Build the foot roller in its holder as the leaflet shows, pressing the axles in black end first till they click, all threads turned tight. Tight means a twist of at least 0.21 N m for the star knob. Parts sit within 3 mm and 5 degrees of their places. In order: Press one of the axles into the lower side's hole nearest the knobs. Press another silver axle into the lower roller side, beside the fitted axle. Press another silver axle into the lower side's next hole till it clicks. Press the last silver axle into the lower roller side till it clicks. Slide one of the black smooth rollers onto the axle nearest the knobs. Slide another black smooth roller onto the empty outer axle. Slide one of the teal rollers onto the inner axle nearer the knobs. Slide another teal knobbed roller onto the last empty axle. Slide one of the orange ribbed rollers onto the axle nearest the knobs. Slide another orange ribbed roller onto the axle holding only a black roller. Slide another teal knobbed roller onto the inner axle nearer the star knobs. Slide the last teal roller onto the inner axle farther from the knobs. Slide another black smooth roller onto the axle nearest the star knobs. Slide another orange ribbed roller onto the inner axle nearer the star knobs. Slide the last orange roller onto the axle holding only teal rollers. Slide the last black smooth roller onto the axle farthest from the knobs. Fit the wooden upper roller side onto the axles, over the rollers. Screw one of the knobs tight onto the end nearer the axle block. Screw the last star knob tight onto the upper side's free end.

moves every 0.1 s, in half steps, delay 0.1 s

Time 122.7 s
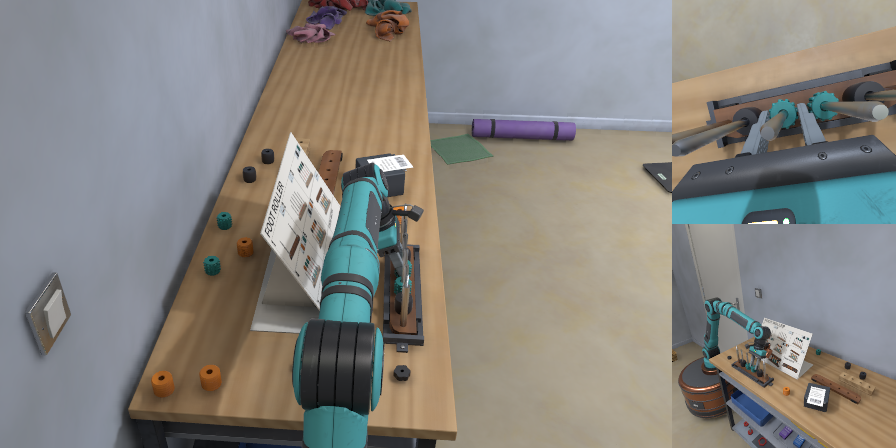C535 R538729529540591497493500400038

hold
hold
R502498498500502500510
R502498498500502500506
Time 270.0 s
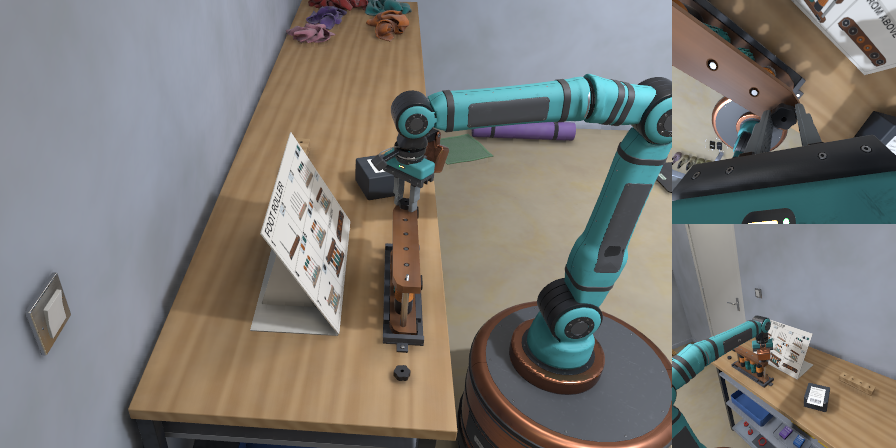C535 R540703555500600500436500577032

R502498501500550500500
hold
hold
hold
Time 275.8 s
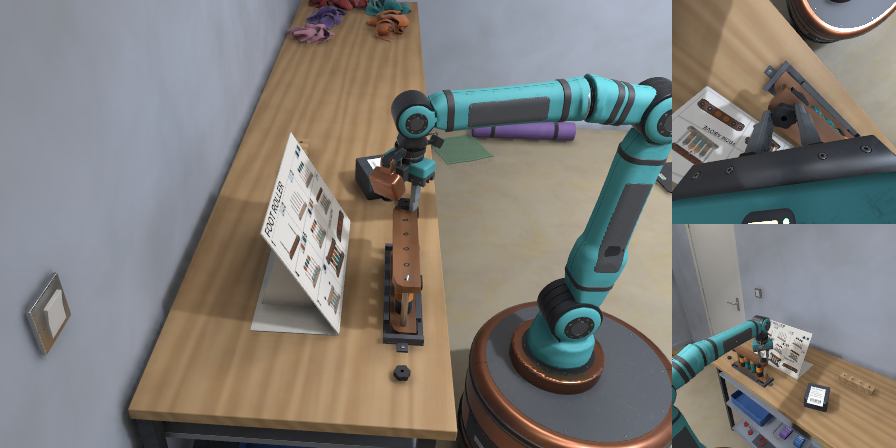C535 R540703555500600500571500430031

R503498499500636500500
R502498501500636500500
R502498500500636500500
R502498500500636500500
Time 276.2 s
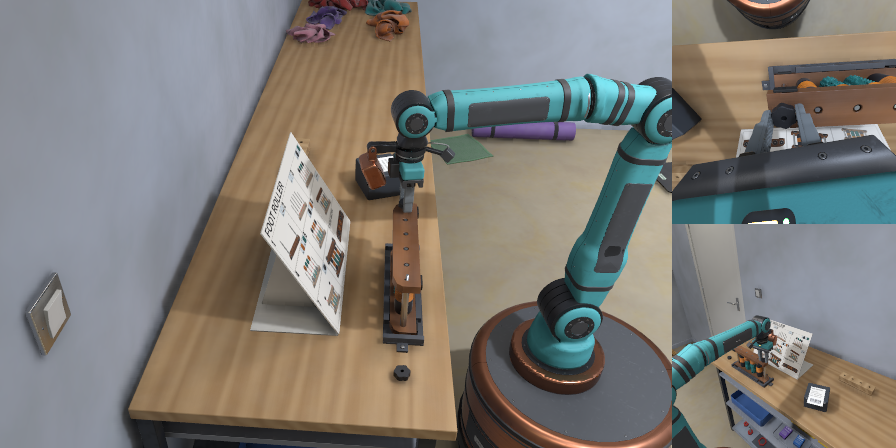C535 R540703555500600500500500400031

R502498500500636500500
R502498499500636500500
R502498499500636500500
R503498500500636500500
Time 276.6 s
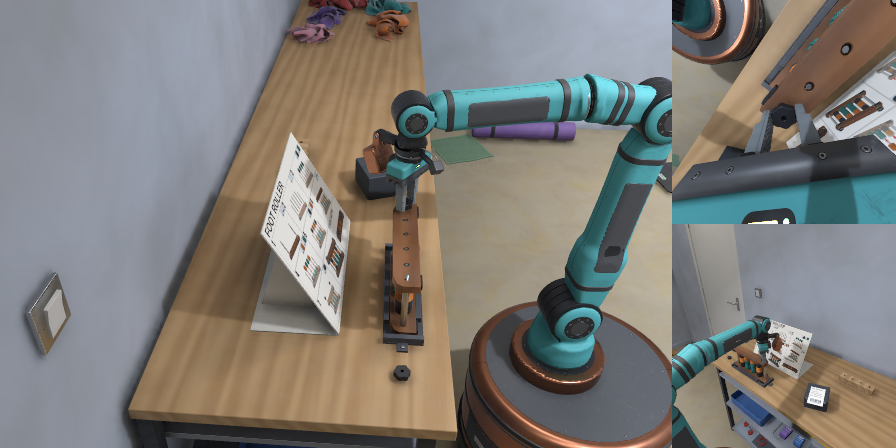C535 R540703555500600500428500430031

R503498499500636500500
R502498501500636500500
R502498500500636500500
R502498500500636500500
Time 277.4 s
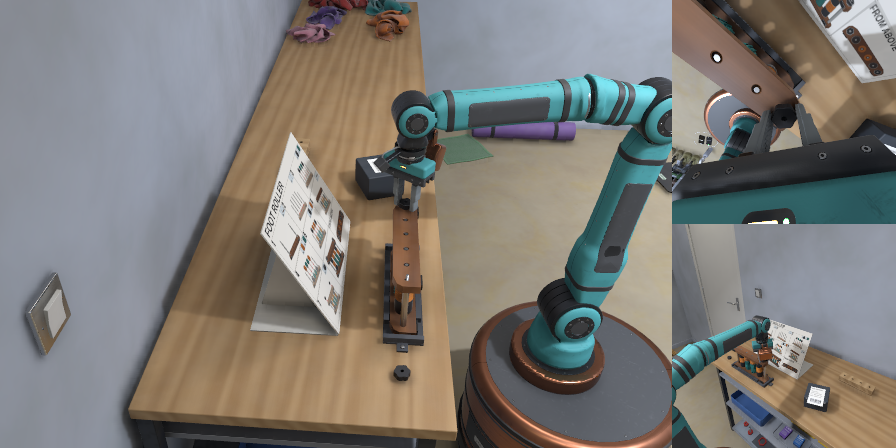C535 R540703554500600500426500567033

hold
hold
hold
R503498500500502500514
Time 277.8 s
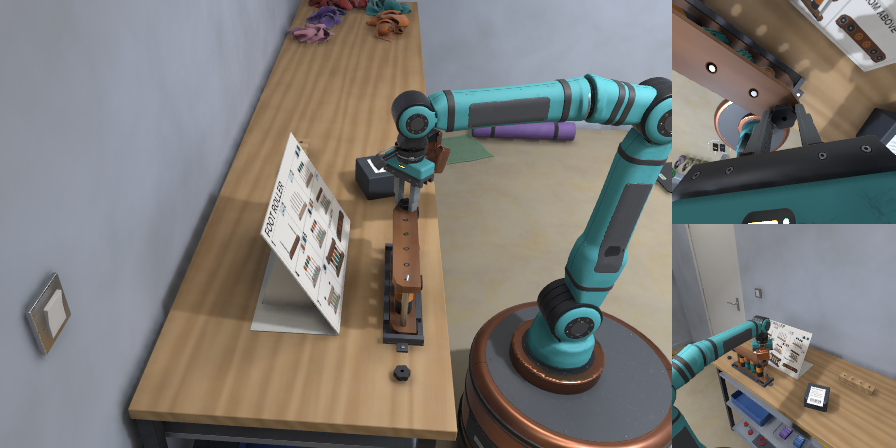C535 R540703555500600500431500573032

hold
hold
hold
R500482497500498500500
R501454493500496500500
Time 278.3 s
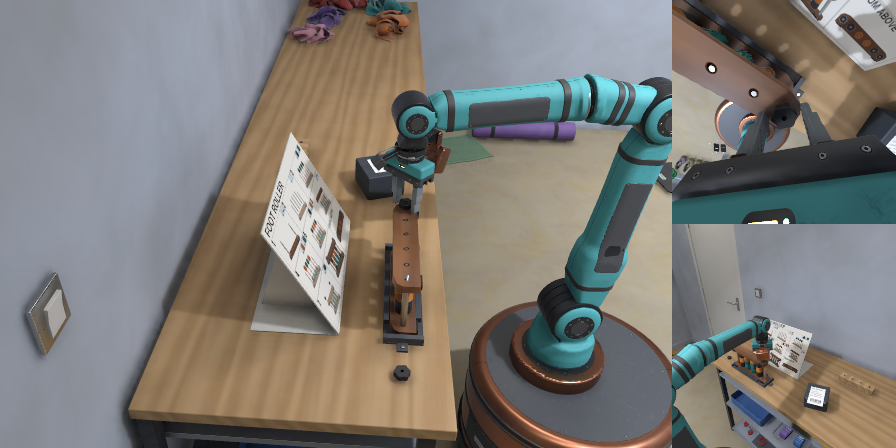C535 R540703555500600500432500573046

R499444469500478500500
R498456435500452500500
R494478404500428500500
R493490385500414500500
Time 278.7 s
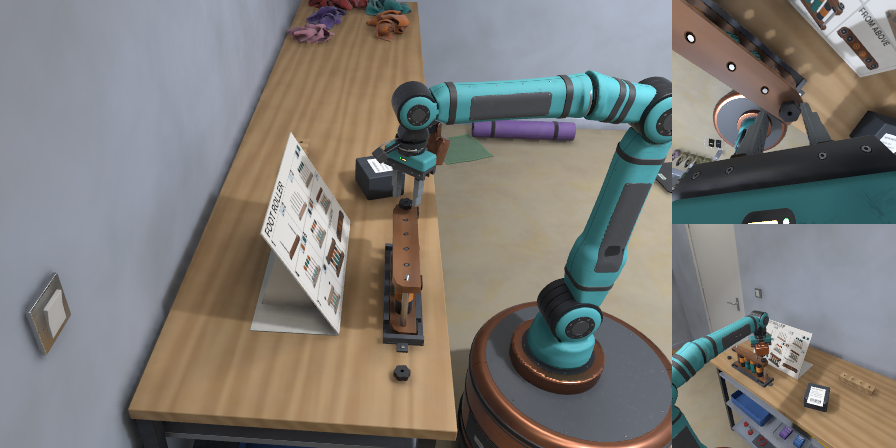C535 R540696550500600500424500565046

R493496379500410500500
R491498377498410501500
R491500376498410501500
R493500377498410500500
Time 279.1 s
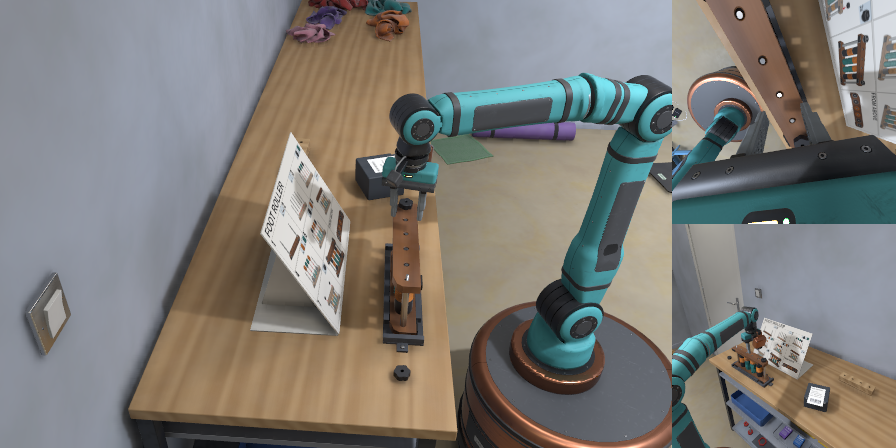C535 R538695530500600501402500520046

R493500376498408500503
R493498377498408500500
R491498376498410500500
R491498377498410499500
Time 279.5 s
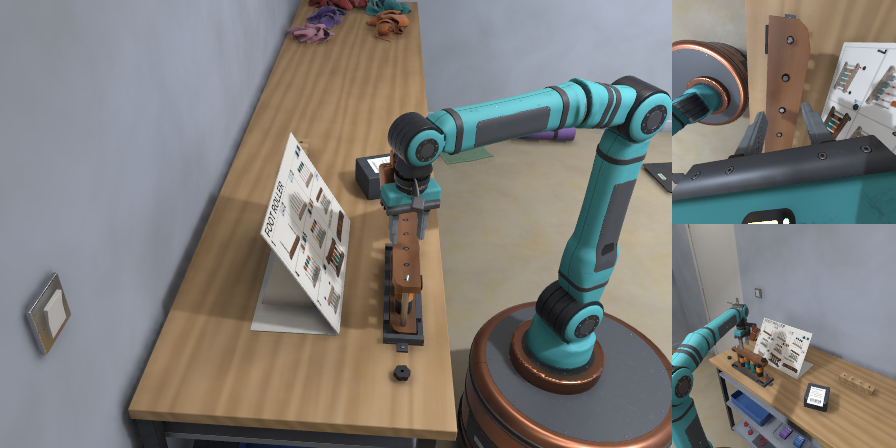C535 R536695510500600501405500468049

R491498377500410500500
R493498377499408502500
R492500379499408501500
R493500379497410500500
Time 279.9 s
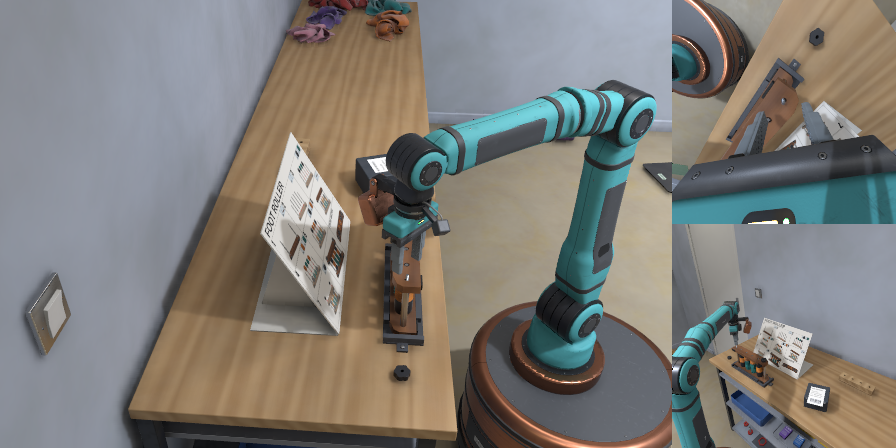C535 R534695489500600501435501424049

R493508387497410499500
R494520399497410499500
R496546417498426501500
R496578436498454500500
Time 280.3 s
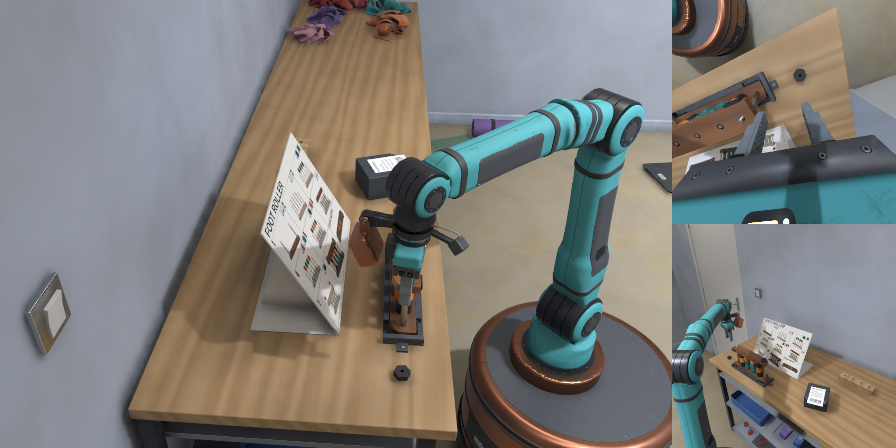C535 R533697469500600500482500402049

R497608458
R498626478
R502626494
R502618500
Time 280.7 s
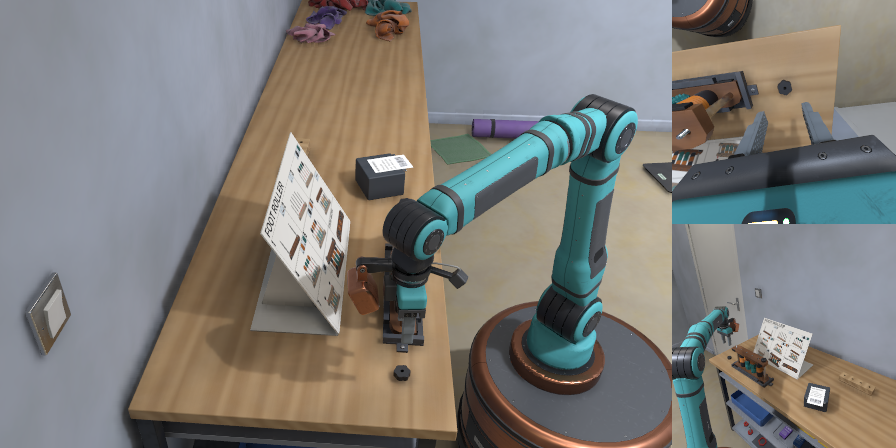C535 R532713461500600500502500400049

R502590502
R502552502
hold
hold
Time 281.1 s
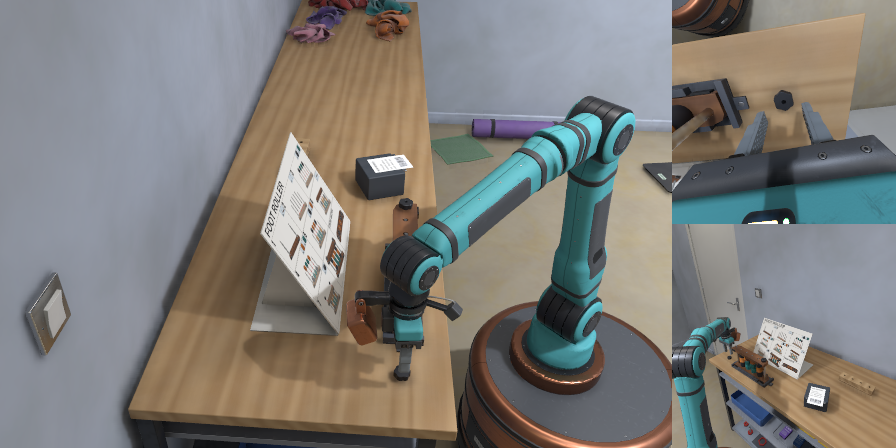C535 R532730460500600500502500400049

hold
R502498500
R502502500
R504524500500498500500
R506546500
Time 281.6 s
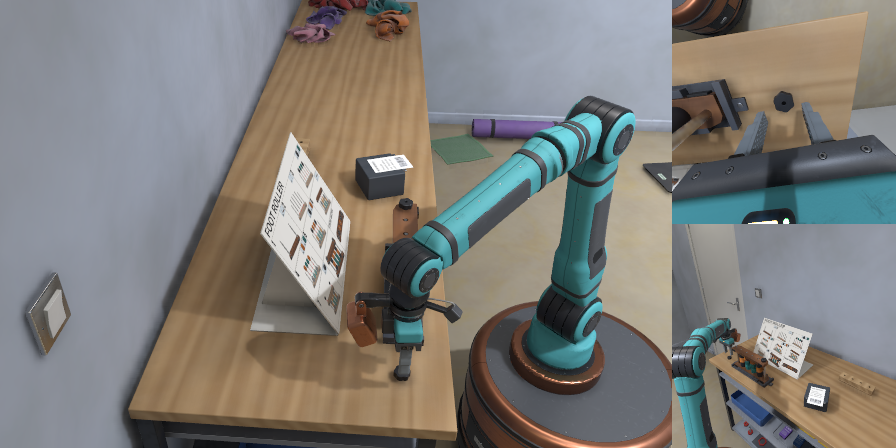C535 R532730460500600500502500400049

R504554500
R504544500500498500500
R502528500
hold
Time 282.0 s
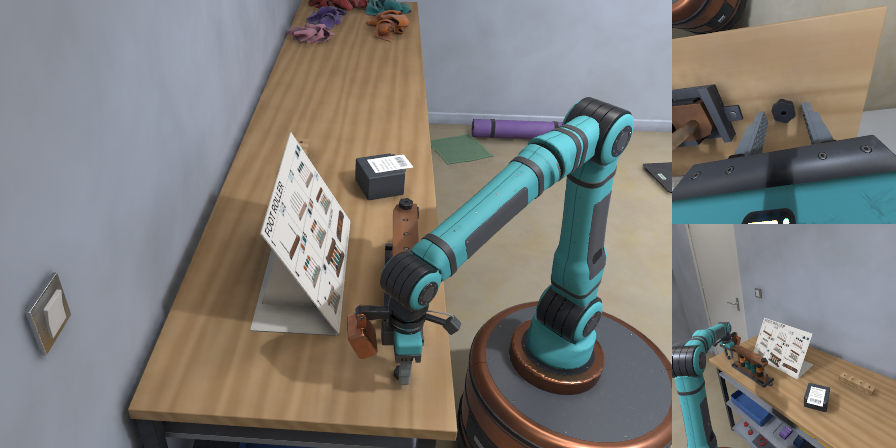C535 R532739460500600500503500400049

R502504502
hold
R502498502500500500460
R502496500500500500460
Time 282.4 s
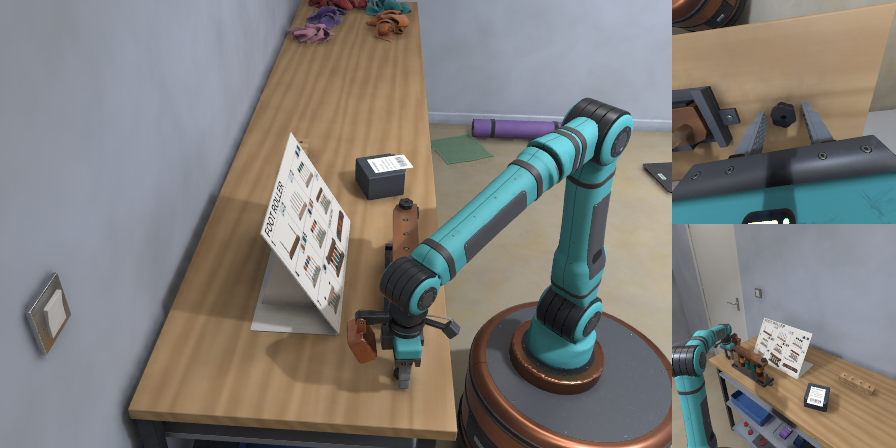C535 R532741460500600500504500400049

R502496500500500500460
R504496500500500502490
R504498502500500502490
R504498502500500500490
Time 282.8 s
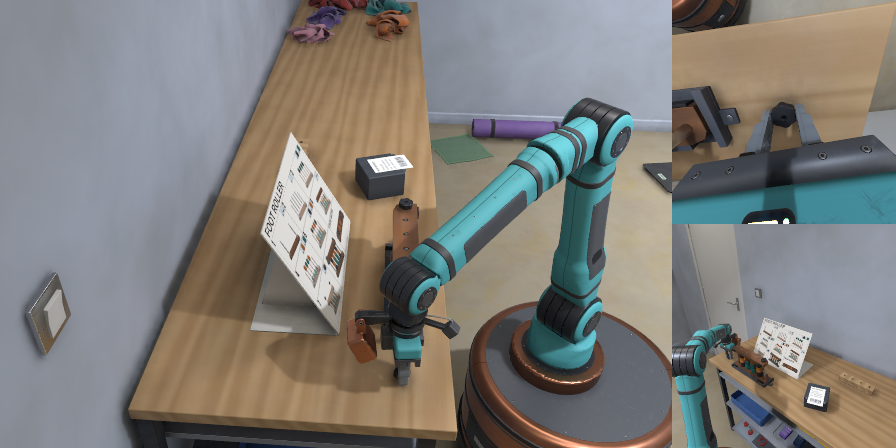C535 R532740460500600500504500400032

hold
hold
hold
hold
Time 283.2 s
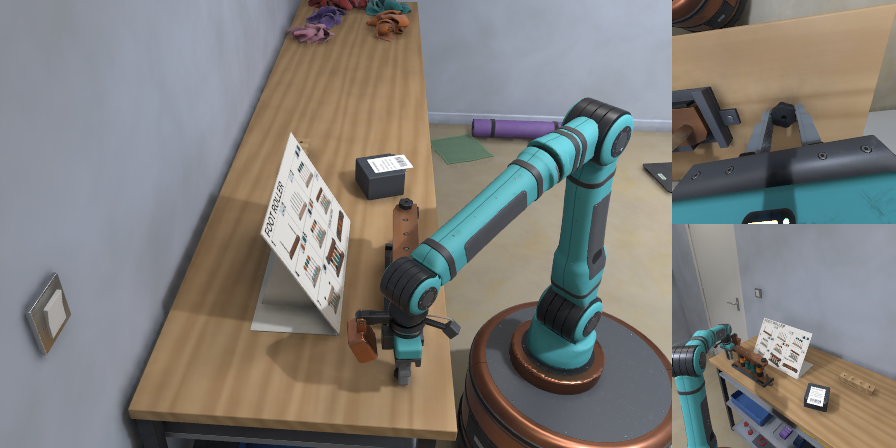C535 R532740460500600500504500400031

hold
R502470502500494502500
R502446504500484502500
R504432510500460500500
R503436514500436500500
R504444517500420500500
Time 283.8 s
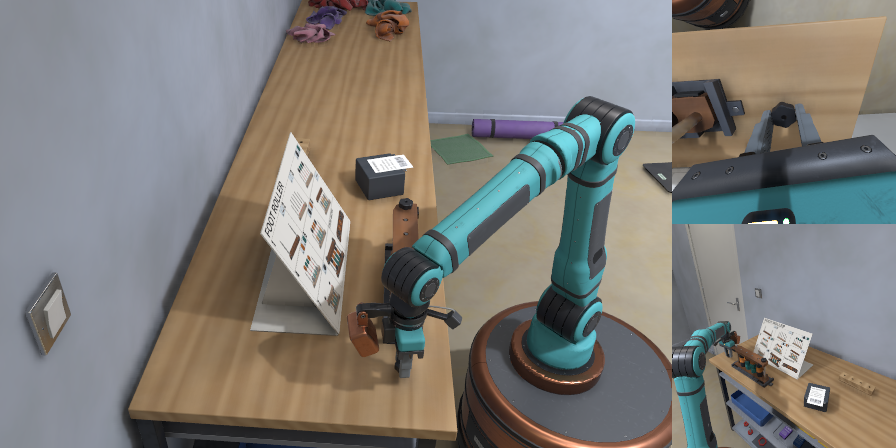C535 R532734461500600500513500401031

R504446519500414500500
R504446518500412500500
R503446520500412500500
R505446521500412500500
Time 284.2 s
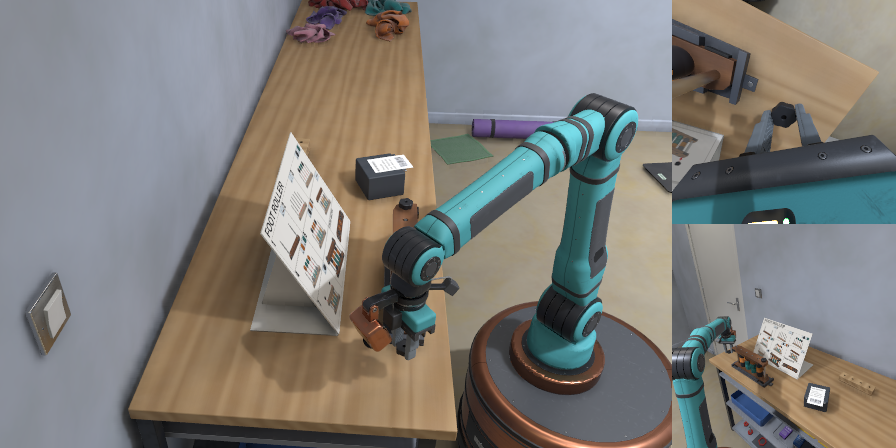C535 R533725464500600500557500418031

R505446521500412500500
R504448520500412500500
R503450519500412500500
R505450520500410500500
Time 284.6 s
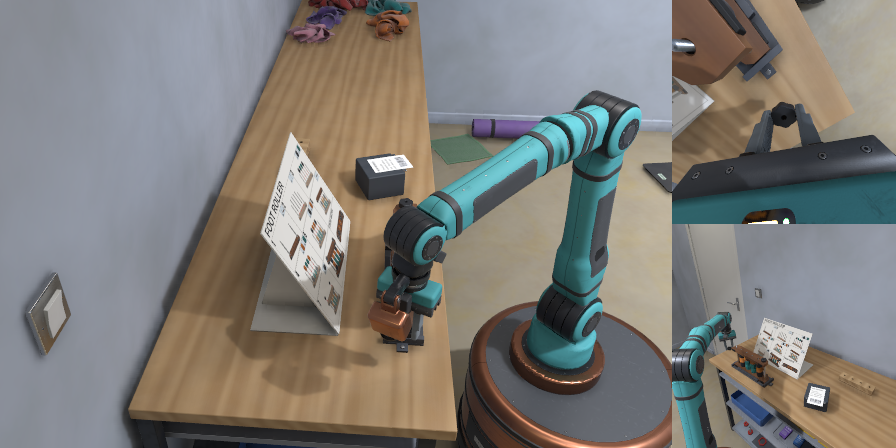C535 R533717467500600500590500457031

R504450520500410500500
R506452521502410500500
R505456520502412500500
R504460520500412500500
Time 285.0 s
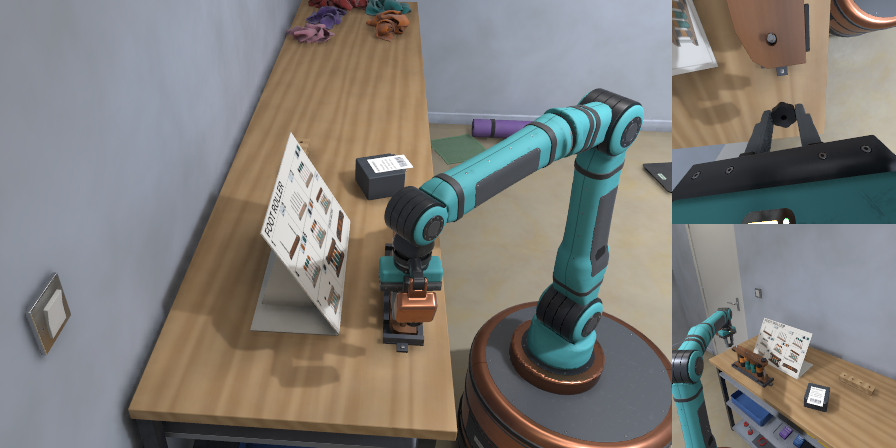C535 R533709470500600500600500508031

R504462519500412500500
R503464520500412500500
R505464521500410500500
R505462528500410500500
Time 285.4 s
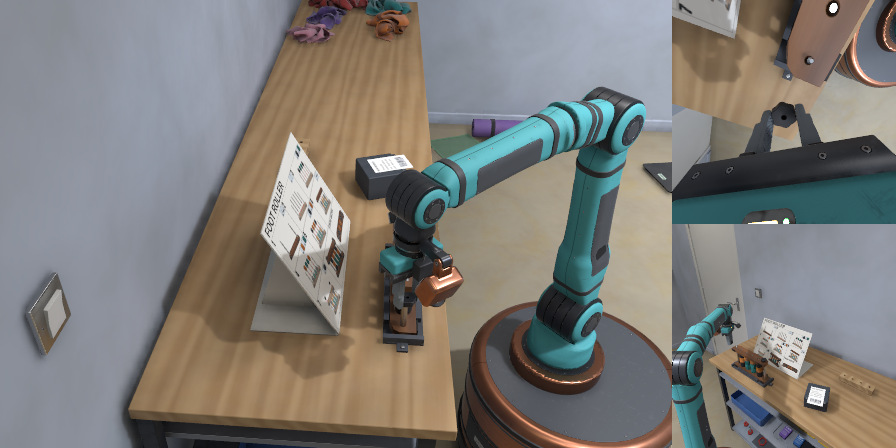C535 R534703473500600500582500557031

R506458538500410500500
R508462546501412502500
R509470551501412502500
R508482554503412501500
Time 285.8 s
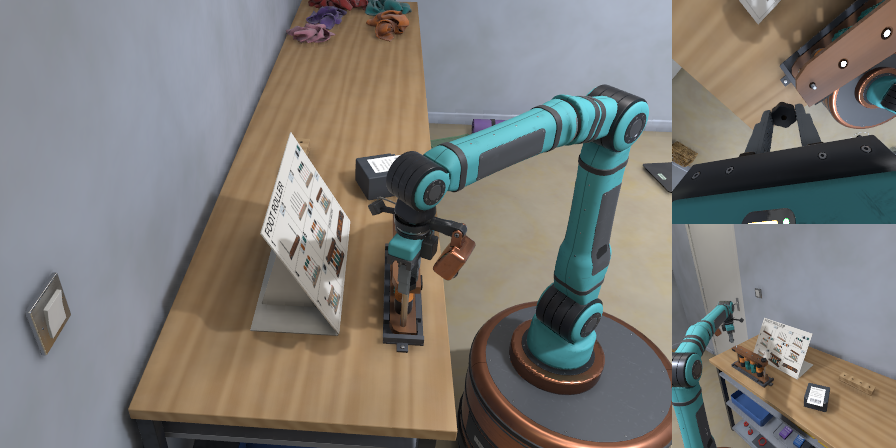C535 R534696479500600499543501590031

R507492554502414499500
R507504548502422500500
R506514538500436500500
R505514524500460500500
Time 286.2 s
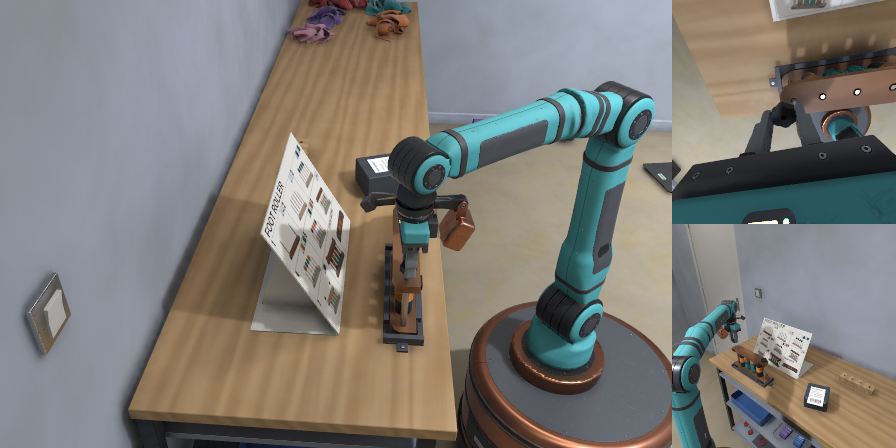C535 R535695488500600500494500600031

R504508513500480500500
hold
hold
hold
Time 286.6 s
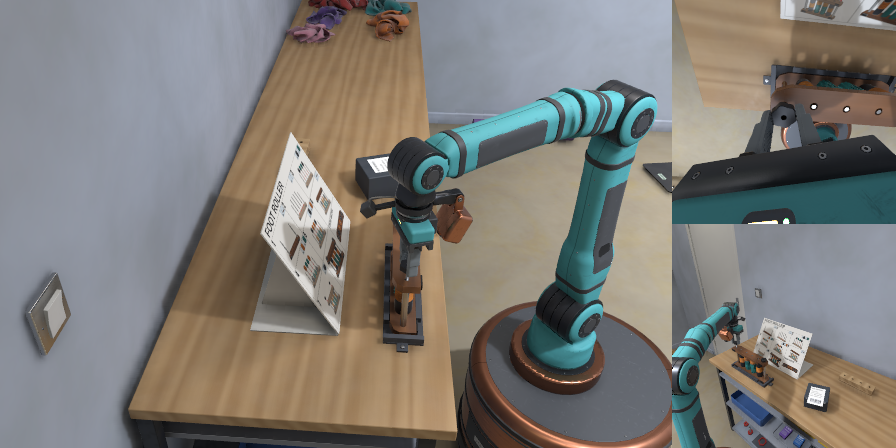C535 R535697491500600500476500597031

R504504501
R503512503
R503516503
R503518503
R504516501
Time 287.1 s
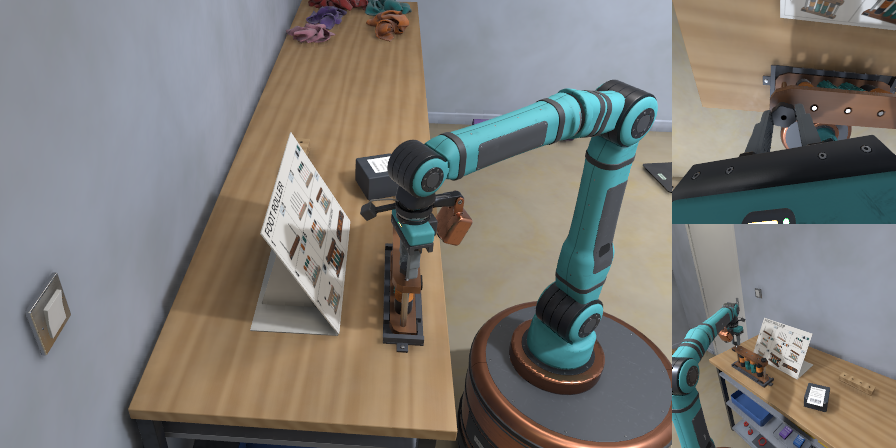C535 R535699491500600500476500597031

R502514500
R502508500
hold
hold
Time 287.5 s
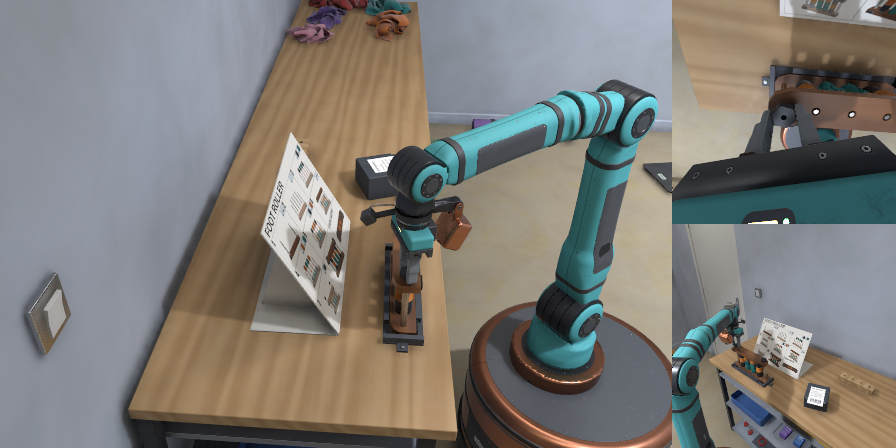C535 R535702491500600500476500597032

R502500500500546500500
R502500500500592500500
R502500500500626500500
R502500502500638500500
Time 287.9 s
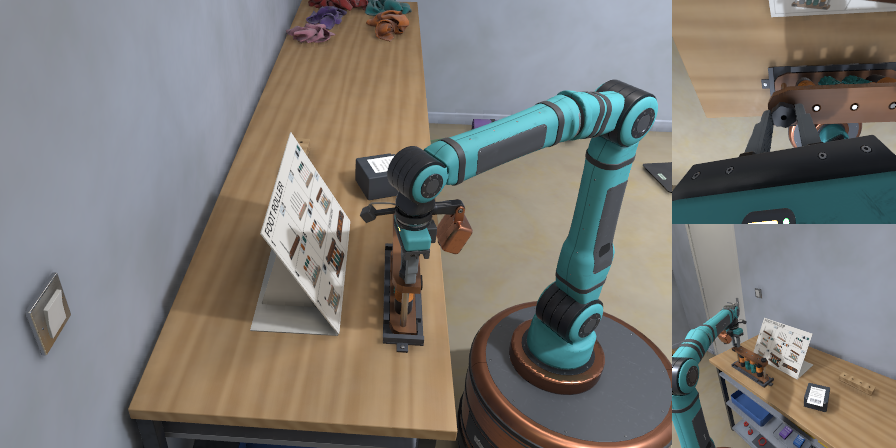C535 R535702491500600500497500600031

R502500502500642500500
R503500501500642500500
R504500502500642500500
R503500503499642501500
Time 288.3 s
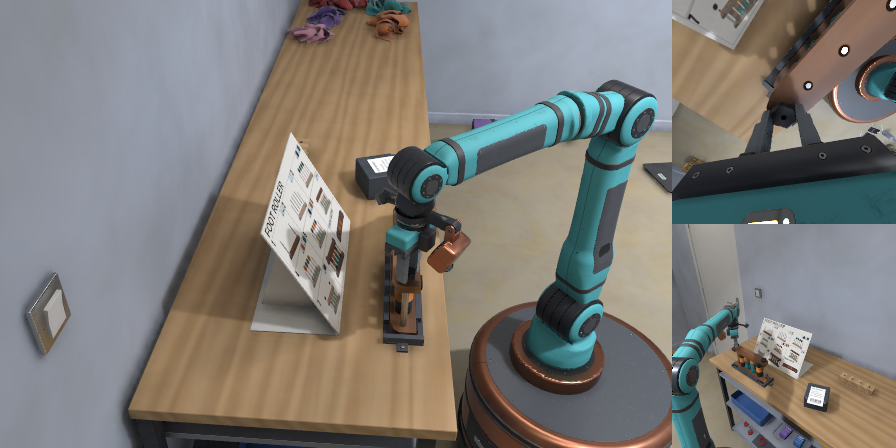C535 R535702491500600500570500571031

R503500502499644502500
R504500502500644500500
R504500503500644500500
R504500502500642500500
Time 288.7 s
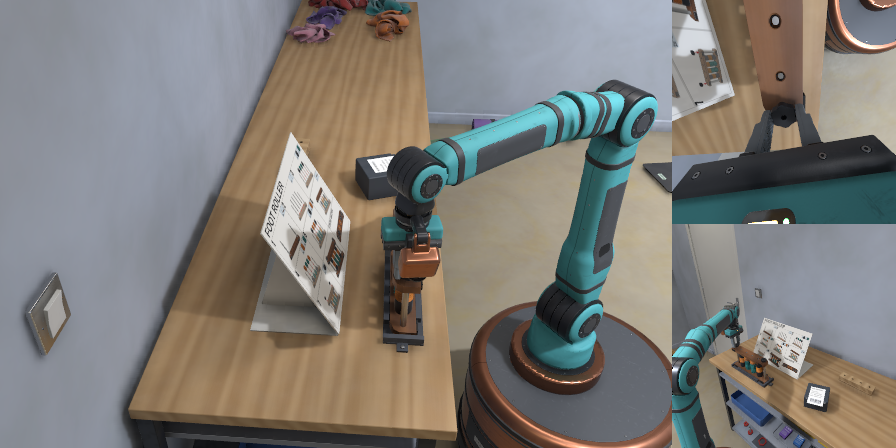C535 R535702491500600500600500497031

R505500503500642500500
R504500503500642500500
R504500502500642500500
R504500501500642500500
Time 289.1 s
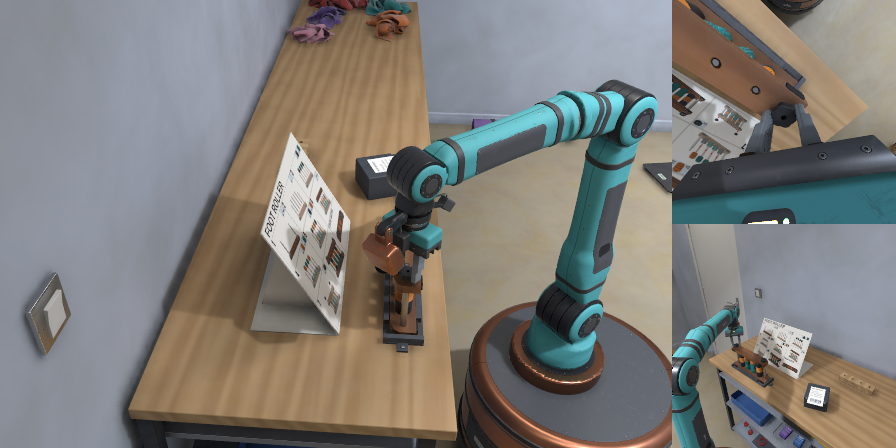C535 R535702491500600500565500424031

R505500503500644500500
R506500502500644500500
R504500502500644500500
R504500502500642500500
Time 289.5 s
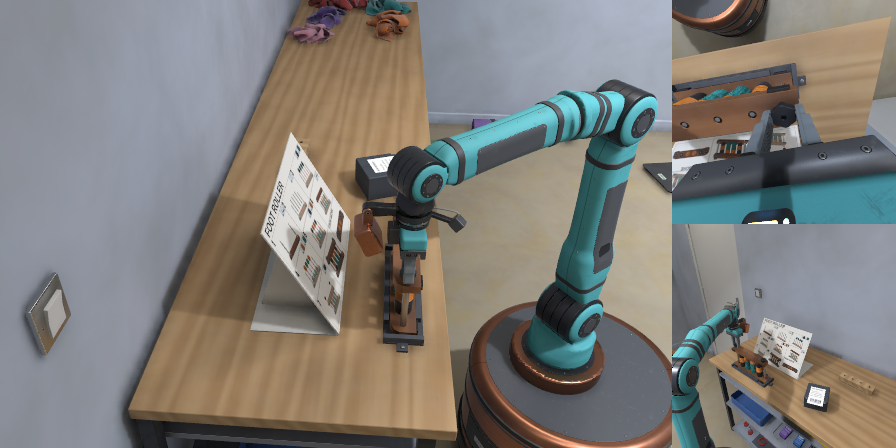C535 R535702491500600500488500401031

R504500501500642500500
R504500500500642500500
R504500502500642500500
R504500501498642499500
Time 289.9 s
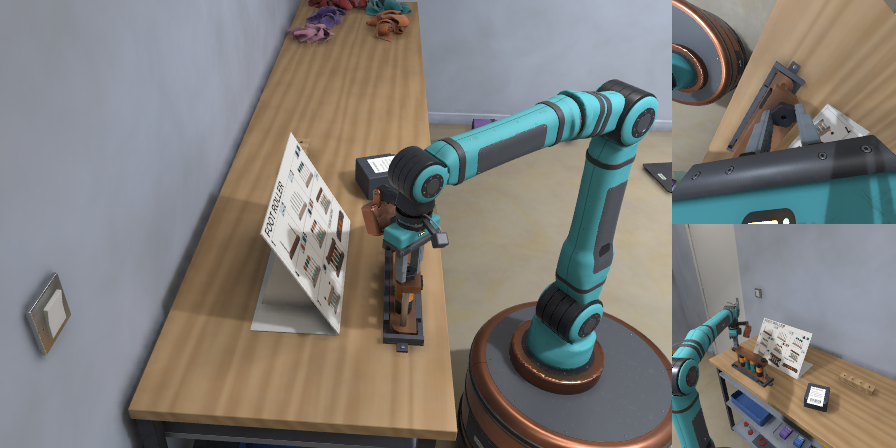C535 R535702491499600500419499441031

R504500500498644499500
R504500501500644498500
R504500500500644498500
R502500500500634498500
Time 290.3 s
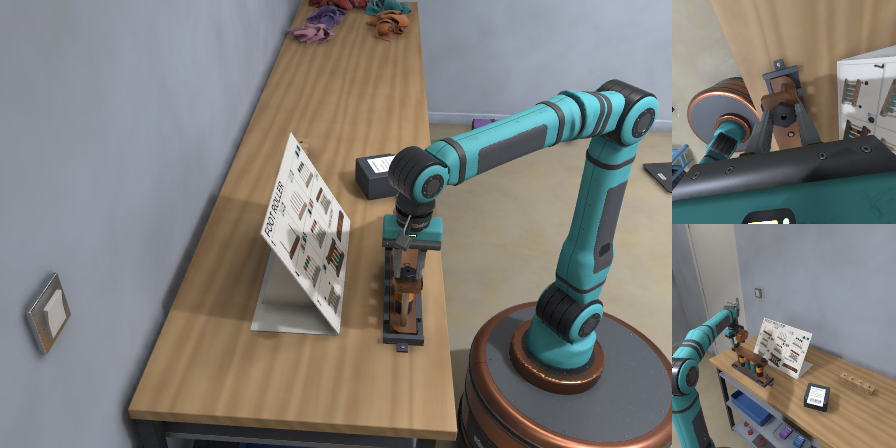C535 R535702491499600500402499520031

R504500500500596500500
R503500501500552500500
hold
hold
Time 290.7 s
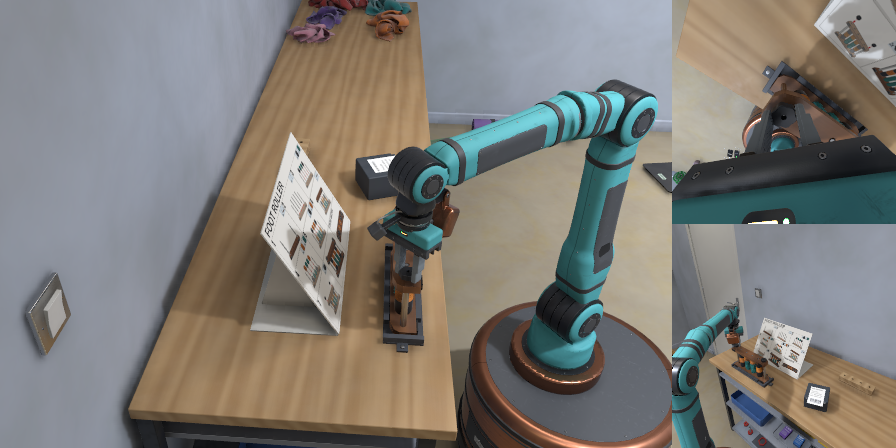C535 R535702491500600500431499572031

hold
hold
R503500500500500500511
hold
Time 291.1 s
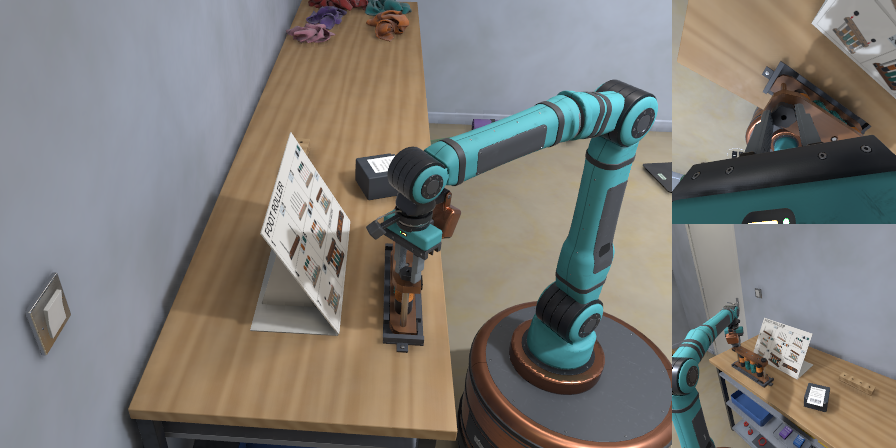C535 R535702491500600501433499574031

hold
hold
R503496503500476500500
R503496503500434500500
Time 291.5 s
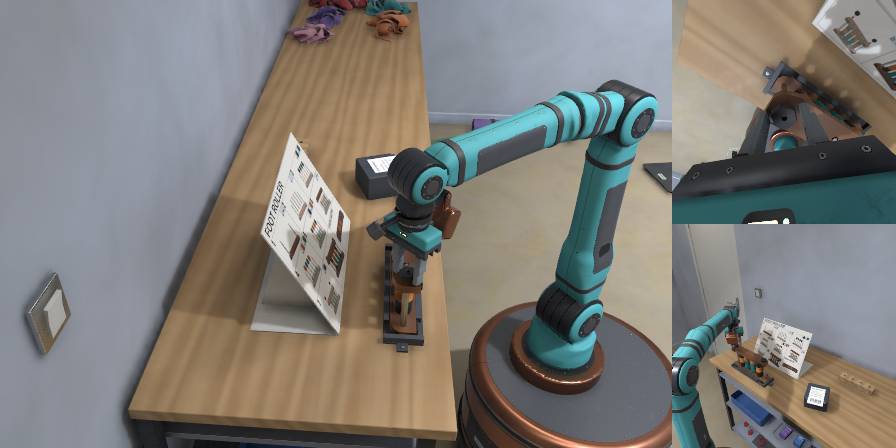C535 R535702491500600501432499574042

R503498500500394500500
R503498500500372500500
R503498501500364500500
R503498501500362500500
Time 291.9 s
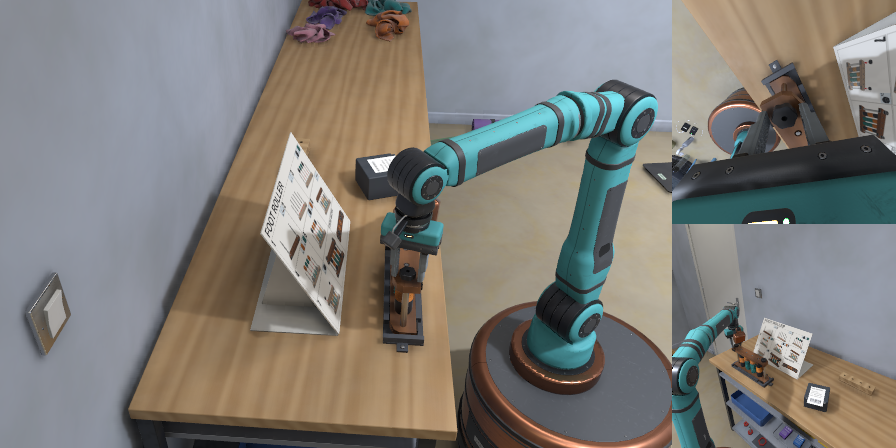C535 R535702491500600500403500524042

R502498502500362500500
R502498500500364500500
R502498501500364500500
R504498502500362500500
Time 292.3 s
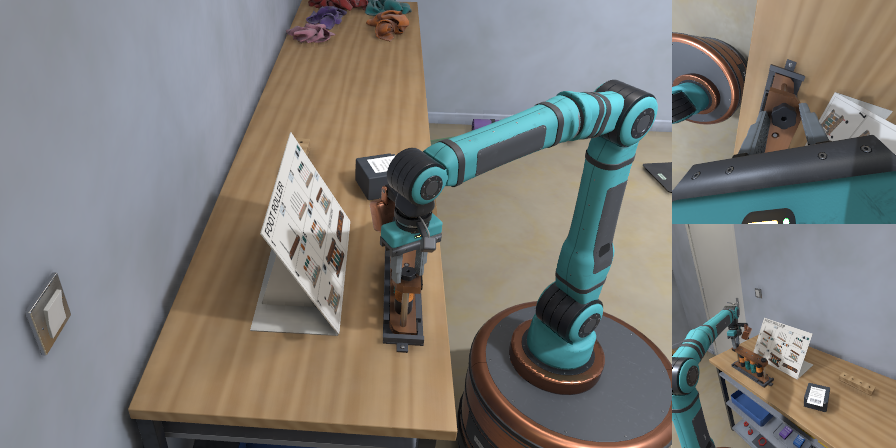C535 R535702491500600500416500447042

R503498502500362500500
R504498502500362500500
R503498501498362501500
R503498501498362501500
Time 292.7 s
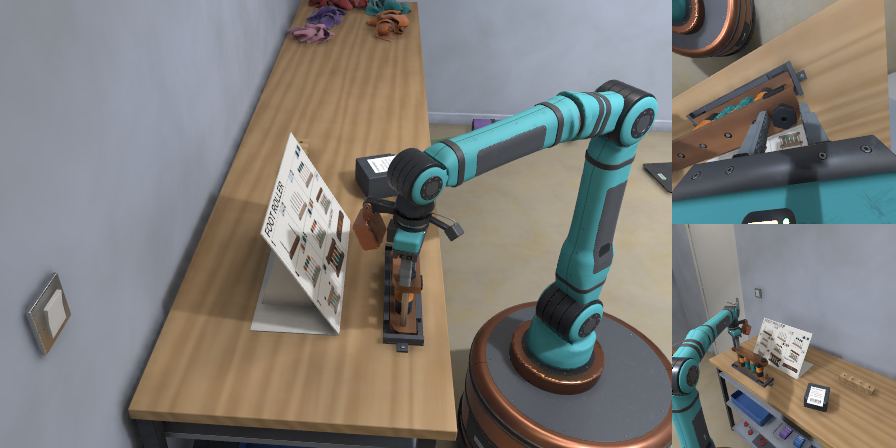C535 R535702491500600501480501402042

R502498502500362500500
R502498500500364500500
R502498501500364500500
R502498501500362500500
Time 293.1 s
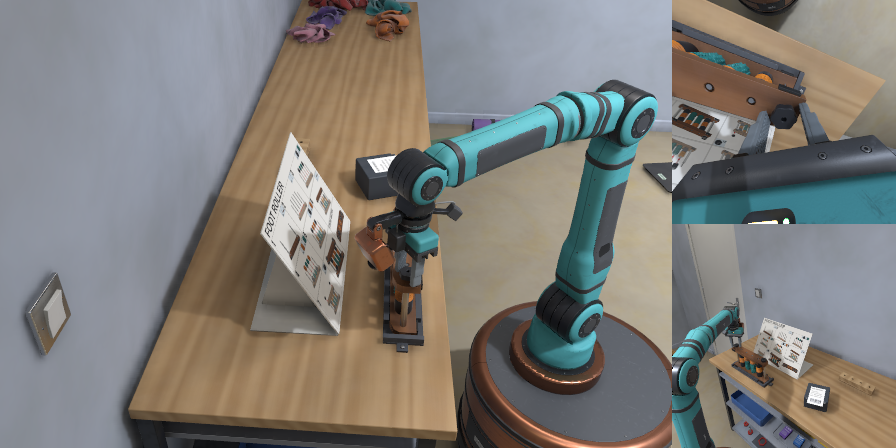C535 R535703491500600500557500418042

R503498503500362500500
R503498500500362500500
R503496501500362500500
R502496501500362500500
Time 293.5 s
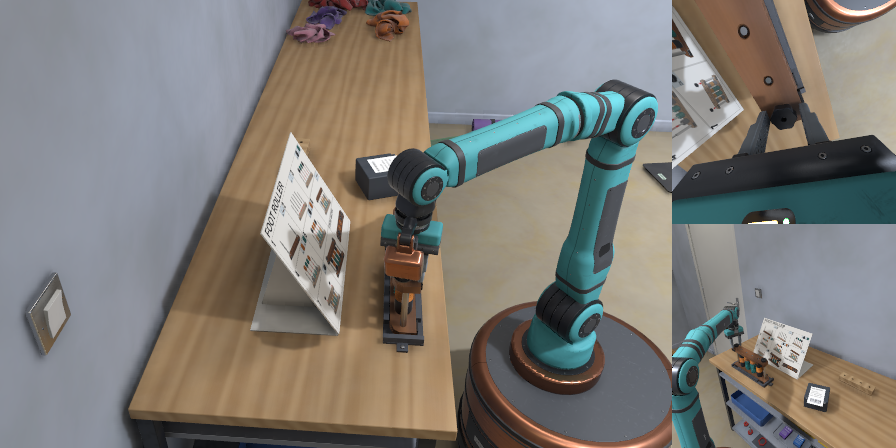C535 R535703491500600500599501484042

R502498502500364500500
R502498500500364498500
R502498501501362498500
R502498501500362500500
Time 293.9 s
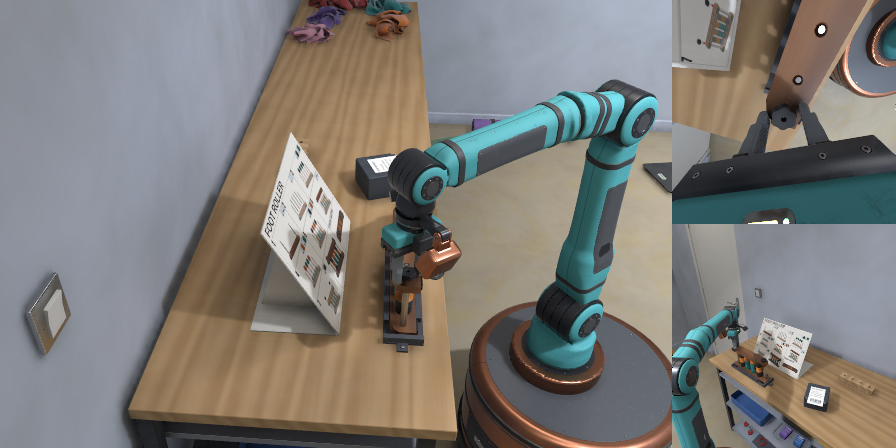C535 R535703491500600500580500560042

R501498501500386500500
R503498500500430500500
R503498501
hold
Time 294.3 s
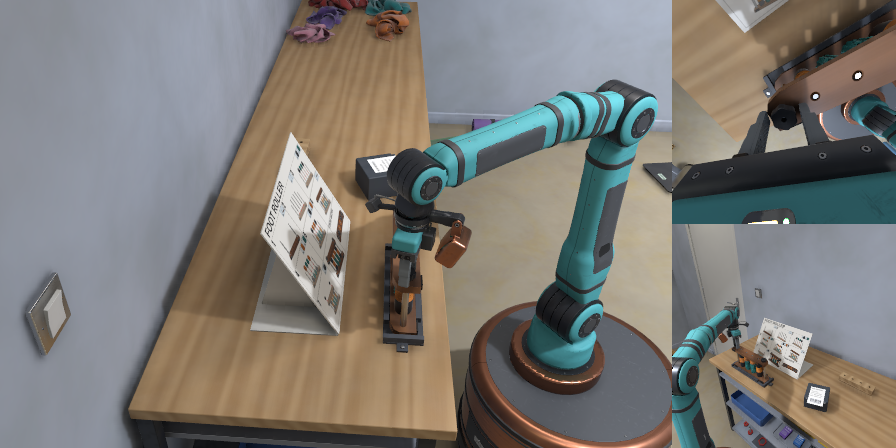C535 R535703491500600500532500595042

hold
hold
R503498501500500500460
R503498501500500500460
R503496501500500500465
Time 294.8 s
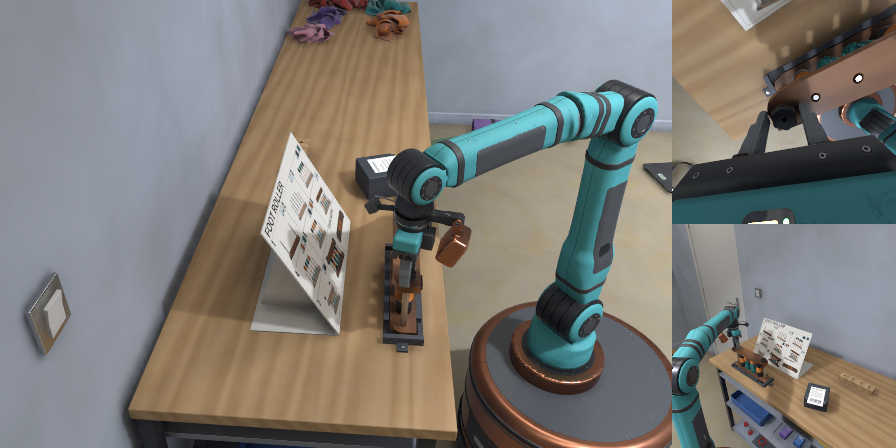C535 R535703491500600500531500595035

hold
R503496501500508500500
R503496501500544500500
R503498501500588500500
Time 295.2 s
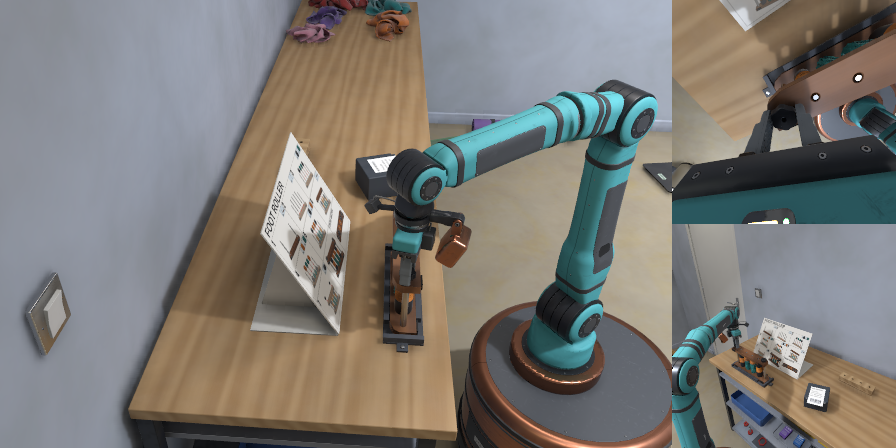C535 R535703491500600500533500594032

R503498501500620500500
R503498501500632500500
R503498500500636500500
R503498500500638500500
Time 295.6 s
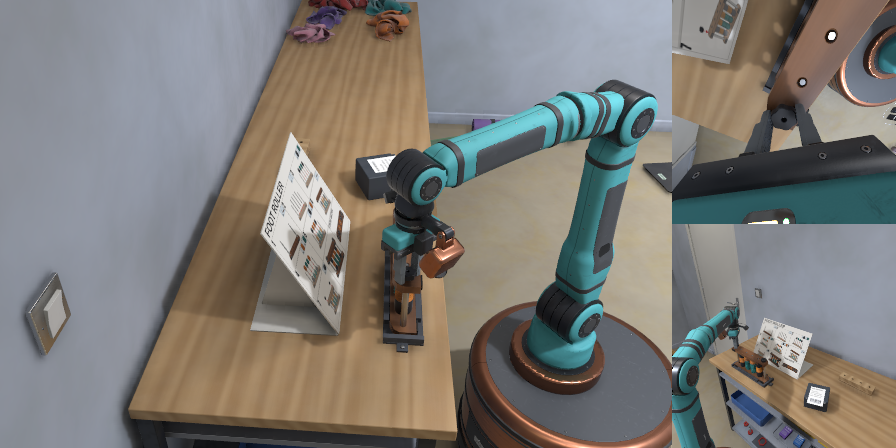C535 R535703491500600500585500553032

R502498501500638500500
R502496501500638500500
R502496500500638502500
R502498500500638502500
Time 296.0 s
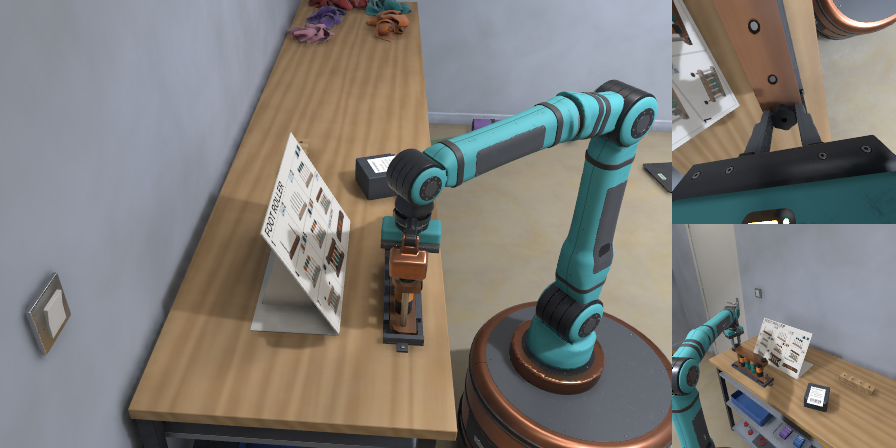C535 R535703491500600500597500476032

R503498501501638502500
R503496501500636500500
R503496500500636500500
R502496501500638500500
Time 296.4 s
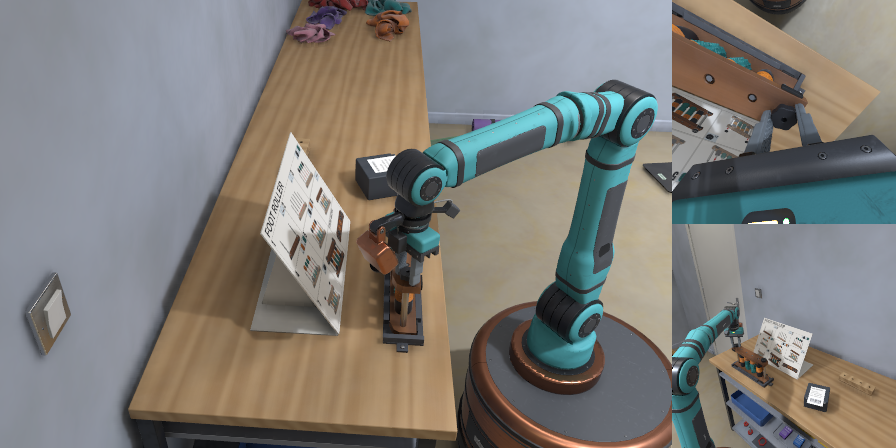C535 R535703491500600500550500413032

R502498501500638500500
R502498500500638500500
R502498500500638500500
R502496502500638500500
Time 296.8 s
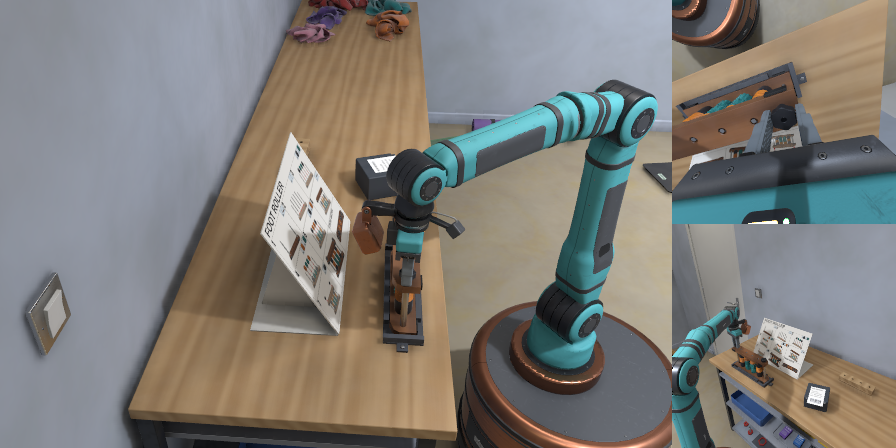C535 R535703491500600500472500404032

R503496501500638500500
R503496501500638500500
R503496500500638500500
R502496501500638500500
